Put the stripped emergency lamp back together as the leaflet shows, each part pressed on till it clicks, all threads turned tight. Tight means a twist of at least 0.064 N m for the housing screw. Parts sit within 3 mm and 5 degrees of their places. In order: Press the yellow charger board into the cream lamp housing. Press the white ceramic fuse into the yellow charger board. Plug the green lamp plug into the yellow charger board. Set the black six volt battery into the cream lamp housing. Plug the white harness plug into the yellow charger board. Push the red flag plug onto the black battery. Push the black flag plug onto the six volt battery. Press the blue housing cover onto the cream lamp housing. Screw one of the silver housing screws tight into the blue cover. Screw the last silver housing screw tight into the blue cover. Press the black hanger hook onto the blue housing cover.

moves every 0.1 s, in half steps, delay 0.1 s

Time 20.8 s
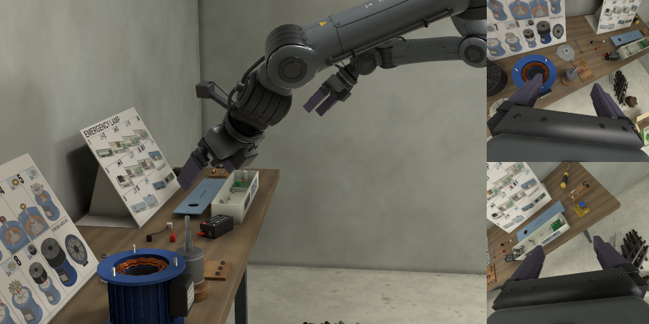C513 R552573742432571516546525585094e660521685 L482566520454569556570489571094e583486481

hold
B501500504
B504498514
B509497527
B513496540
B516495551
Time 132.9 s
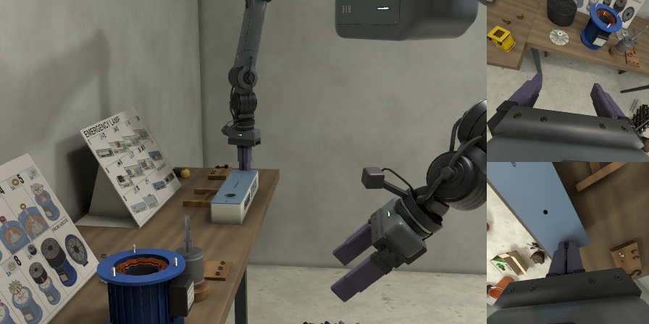C513 R499621745500600500423500564008e513476748 L533591466430569519516489598094e638511492

R500500500500618500500
R500500500500618500500
R500500500500618500500
R500500500500618500500
R500500500500618500500
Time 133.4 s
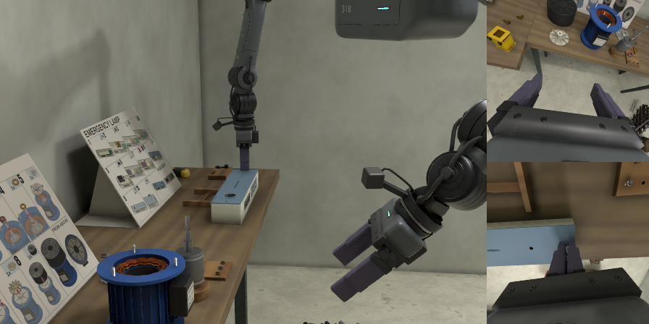C513 R499621745500600500524500597008e513477748 L533591466430569519516489598094e638511492

R500500500500618500500
R500500500500618500500
R500500500500620500500
R500500500500620500500
R500500500500618500500
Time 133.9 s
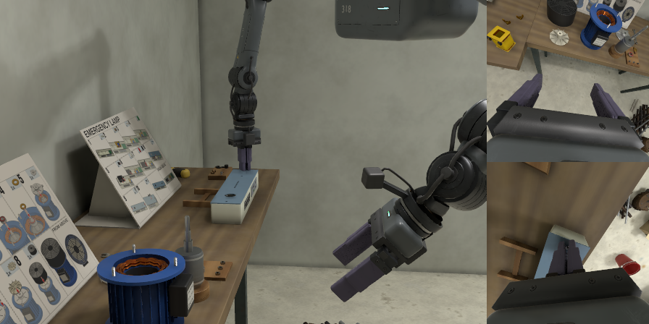C513 R499621745500600499598500520008e513477748 L533591466430569519516489598094e638511492

R500500500500618500500
R500500500500618500500
R500500500500618500500
R500498500500618500500
R500498500500618500500
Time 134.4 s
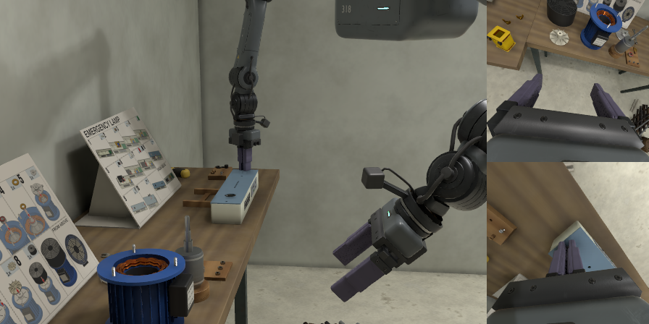C513 R499621745500600500561500421008e513476748 L533591466430569519516489598094e638511492

R500498500500618500500
R500498500500618500500
R500498500500620500500
R500498500500618500500
R500498500500610500510
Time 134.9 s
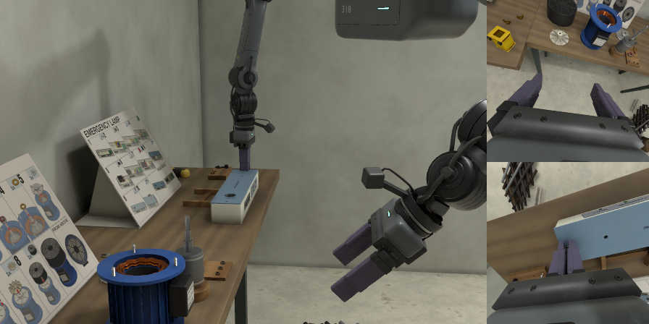C513 R499621745500600500455500411008e513477748 L533591466430569519516489598094e638511492

R498498499500568500508
R498498499500524500500
hold
R502502501
hold
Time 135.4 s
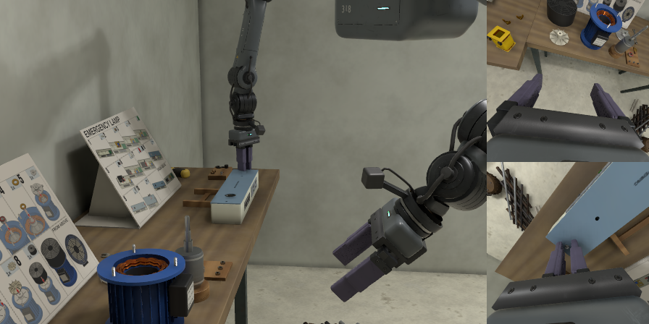C513 R499621745500600500430500428016e513477748 L533591466430569519516489598094e638511492

hold
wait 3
R500500500500454500500
R500500500500408500500
R500500500500392500500
R498498499500392500500
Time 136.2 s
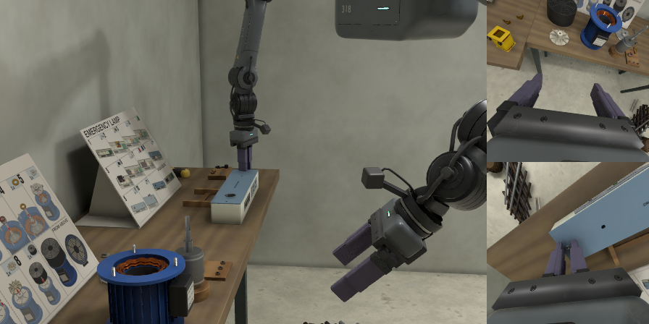C513 R499621745500600500468500405016e513477748 L533591466430569519516489598094e638511492

R498498499500392500500
R500500500500390500500
R500502500500390500500
R500500500500390500500
R500500500501390498500
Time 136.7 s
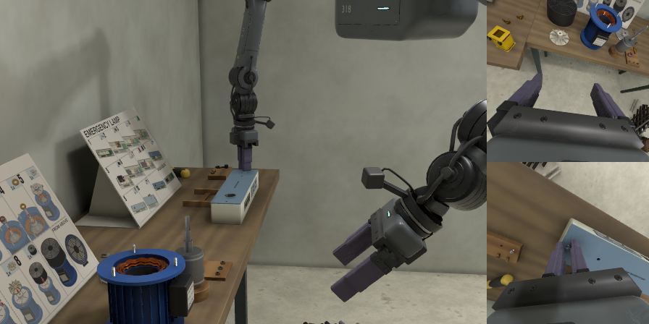C513 R499621745499600500565500424016e512476748 L533591466430569519516489598094e638511492

R500500500501390498500
R501500498500392500500
R500500500500392500500
R502500501500390500500
R500500500500390500500
